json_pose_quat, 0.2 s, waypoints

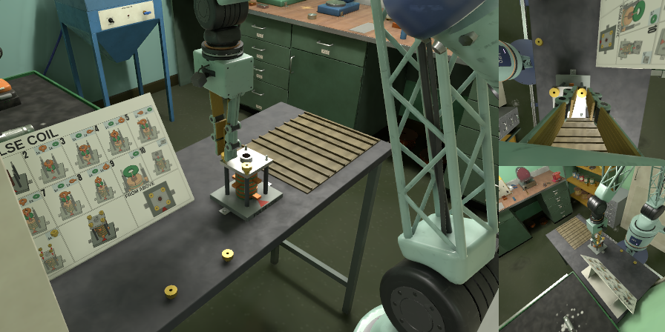R 576 -215 154, 0 0 -100, 95 -32 0, 24. Base. Camera 57 509 693, 44 -71 -55, -85 -53 0
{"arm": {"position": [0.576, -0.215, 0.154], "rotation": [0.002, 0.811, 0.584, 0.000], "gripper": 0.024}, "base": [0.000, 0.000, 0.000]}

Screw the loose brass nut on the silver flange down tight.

{"arm": {"position": [0.577, -0.215, 0.151], "rotation": [0.002, 0.900, 0.436, 0.000], "gripper": 0.018}}
